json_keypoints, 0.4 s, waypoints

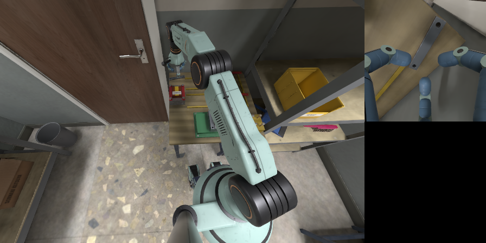R 665 153 903, 3 0 -100, 100 6 3, 40, tips 0 -29 132, 24 14 132, -24 14 132. Base. Camera 34 202 1492, 42 -6 -91, -13 -99 0
{"arm": {"points": [662.2, 152.7, 1023.3, 635.5, 151.0, 902.6, 695.2, 154.7, 904.1], "thumb": [0.0, -29.1, 132.1], "index": [23.6, 13.5, 131.7], "middle": [-23.8, 13.7, 131.8]}, "base": [0.0, 0.0, 0.000]}

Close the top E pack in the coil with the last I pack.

{"arm": {"points": [665.2, 156.1, 1023.0, 638.3, 153.3, 902.1, 699.3, 159.6, 903.9], "thumb": [0.0, -29.4, 132.0], "index": [24.9, 14.2, 132.1], "middle": [-25.3, 14.3, 132.3]}, "base": [-0.6, -0.3, 0.000]}
